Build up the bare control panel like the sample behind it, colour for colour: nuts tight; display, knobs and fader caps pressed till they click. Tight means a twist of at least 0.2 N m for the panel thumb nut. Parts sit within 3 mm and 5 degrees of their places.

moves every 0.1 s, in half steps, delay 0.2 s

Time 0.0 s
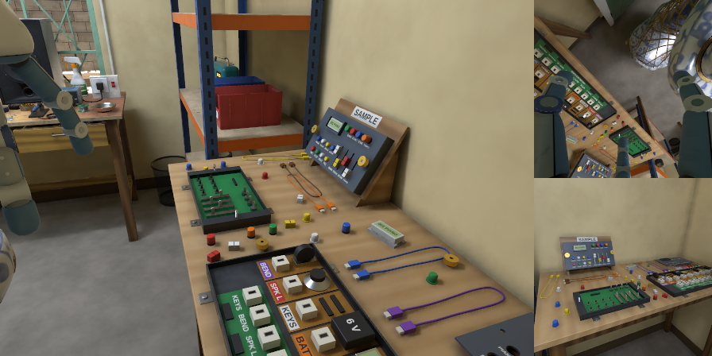C526 R446531319499600500434499575142t500418647i571541647m429541647e368447322

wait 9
R502500504
R505500520
R508500542
R514500575
R519498601
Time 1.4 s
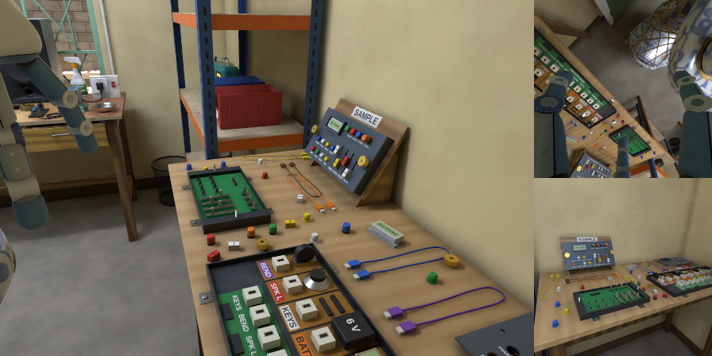C526 R447531322499600500434499575142t500418647i571541647m429541647e368447322

R522498617
R522500624
R521500626
R522500628
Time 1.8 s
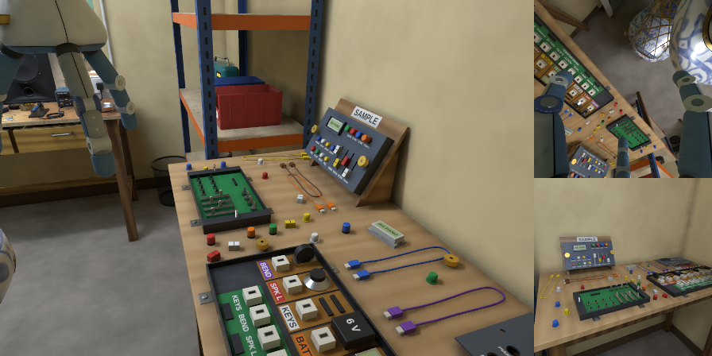C526 R451530344499600499434500575142t500418647i571541647m429541647e374447327

R523500625
R522500624
R521500620
R521500611
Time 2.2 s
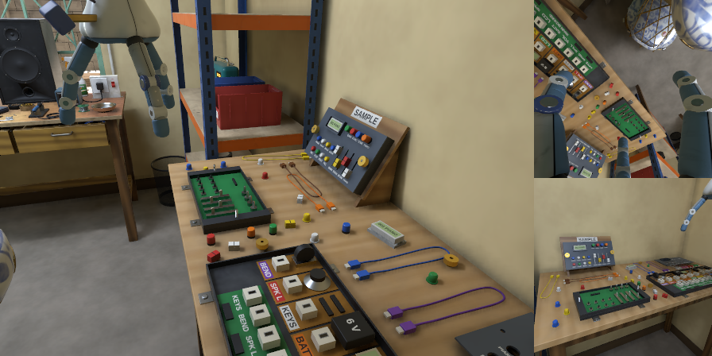C526 R456530372499600499434500575142t500418647i571541647m429541647e384447337

R516500585504500500500
R512500556
R506500528
hold
